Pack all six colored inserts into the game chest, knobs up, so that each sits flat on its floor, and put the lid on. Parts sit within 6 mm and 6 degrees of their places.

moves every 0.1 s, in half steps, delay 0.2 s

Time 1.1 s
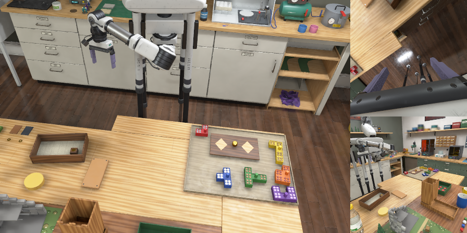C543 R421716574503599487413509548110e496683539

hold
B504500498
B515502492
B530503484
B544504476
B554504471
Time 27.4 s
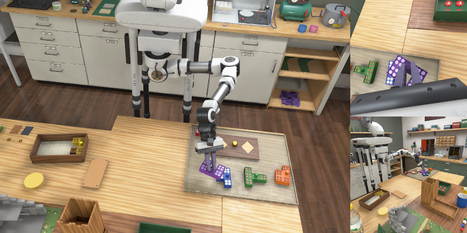C543 R540757445511582444402500480013e576706558

R385500528500524500500
R385500528500524500500
R385500528500524500500
R385500528500522503500
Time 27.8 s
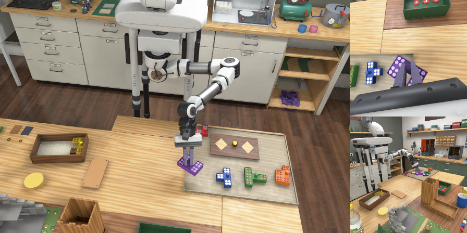C543 R516757451501583444400500498013e575705552

R385500528500522503500
R385498528500524500500e475488440
R385498528500524500500e468484433
R385500528500524500500
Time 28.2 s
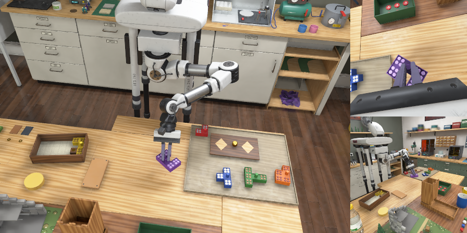C543 R492757458491583444401499514013e571703540

R385500528500524500500
R385500528500522500500
R385498528499522501500
R385500528499522501500
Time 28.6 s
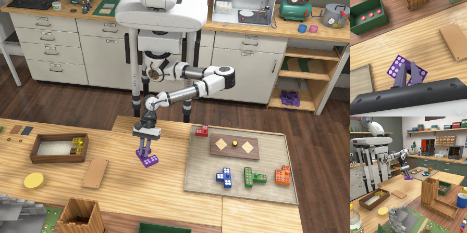C543 R468757464482583447405500531013e561701524

R385500528501522501500
R385500528501520501500e419490425
R385500528500520500500
R386498529499520501500
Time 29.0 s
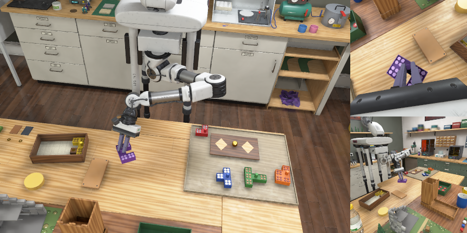C543 R443757470474583450411499545013e546700508

R386498529500520500500
R386500529500518500500
R386502529500518500500
R386502529499516501500
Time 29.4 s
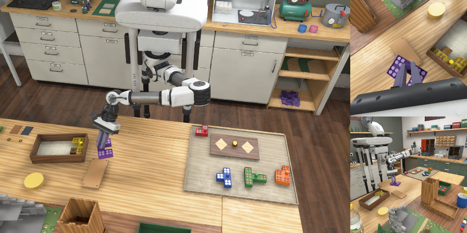C543 R419757476467583454418499557013e526700494

R387502528499516501500
R392504526499514501500e398502477
R406508523500512500500e409500485
R423510520501508501500
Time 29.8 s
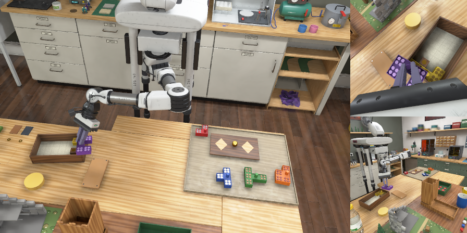C543 R396758482462583458425500567013e504701487

R449512512501506501500
R473512508
R489508503499502501500
hold
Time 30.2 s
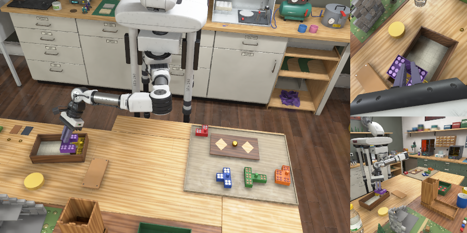C543 R381761486460583461429499571013e492702486

hold
hold
hold
R499504501
R497508503
